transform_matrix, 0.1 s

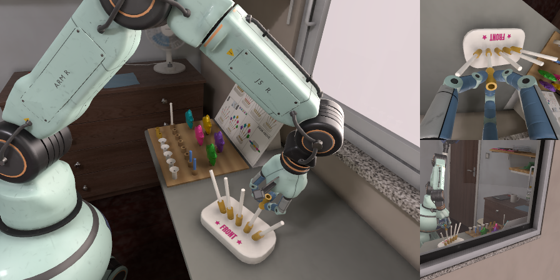R 291 -387 189, 9 28 -95, 62 74 28, 12, tips 0 -13 146, 13 7 146, -12 7 147. Base. Camera -148 -546 652, 66 51 -56, 62 -78 3
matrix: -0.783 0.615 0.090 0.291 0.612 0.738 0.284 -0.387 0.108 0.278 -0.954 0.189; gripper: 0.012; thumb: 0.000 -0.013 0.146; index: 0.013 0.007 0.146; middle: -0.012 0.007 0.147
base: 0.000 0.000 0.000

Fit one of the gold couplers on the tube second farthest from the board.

matrix: -0.783 0.615 0.090 0.291 0.612 0.738 0.285 -0.384 0.109 0.278 -0.954 0.181; gripper: 0.000; thumb: 0.000 -0.007 0.143; index: 0.006 0.003 0.142; middle: -0.005 0.003 0.143
